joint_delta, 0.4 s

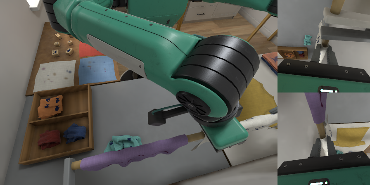R joints 108 20 -98 55 -61 76 -58, 788 -89 415, 16 41 -90, -98 0 -18, 18. L joints 103 22 -87 53 -69 82 -59, 794 116 411, 14 -42 -89, 99 0 16, 18. Torso joints 652. Base. Camera 826 -283 719, -50 15 -85, 24 97 3

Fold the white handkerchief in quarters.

R503499502495501506499495 L504497502494502505500496
